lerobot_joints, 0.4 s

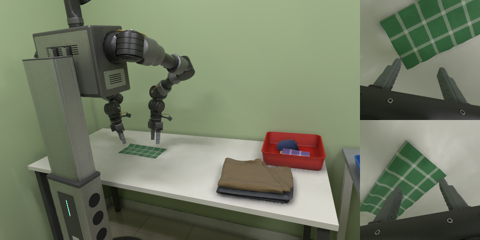R joints 72 8 -122 88 -51 -8 22, 406 -71 88, -12 9 -99, -55 -84 -1, 68. L joints 55 24 -104 110 -66 -46 134, 340 127 87, 12 -9 -99, -59 -81 0, 67. Torso joints 928. Base. Camera -716 -918 636, 82 49 -30, 49 -87 -8
{"right_j1.pos": 72.5, "right_j2.pos": 8.2, "right_j3.pos": -121.8, "right_j4.pos": 88.2, "right_j5.pos": -51.2, "right_j6.pos": -8.3, "right_j7.pos": 22.3, "right_grip.pos": 62, "left_j1.pos": 54.9, "left_j2.pos": 23.6, "left_j3.pos": -103.7, "left_j4.pos": 110.3, "left_j5.pos": -66.2, "left_j6.pos": -46.1, "left_j7.pos": 133.5, "left_grip.pos": 61, "t1.pos": 928.0, "forward.pos": 0.0, "left.pos": 0.0, "turn_left.pos": 0.0}

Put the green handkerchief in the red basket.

{"right_j1.pos": 73.9, "right_j2.pos": 1.5, "right_j3.pos": -125.1, "right_j4.pos": 79.7, "right_j5.pos": -51.5, "right_j6.pos": -2.5, "right_j7.pos": 5.8, "right_grip.pos": 62, "left_j1.pos": 53.0, "left_j2.pos": 19.3, "left_j3.pos": -101.5, "left_j4.pos": 107.1, "left_j5.pos": -71.1, "left_j6.pos": -49.0, "left_j7.pos": 152.3, "left_grip.pos": 61, "t1.pos": 927.9, "forward.pos": 0.0, "left.pos": 0.0, "turn_left.pos": 0.0}
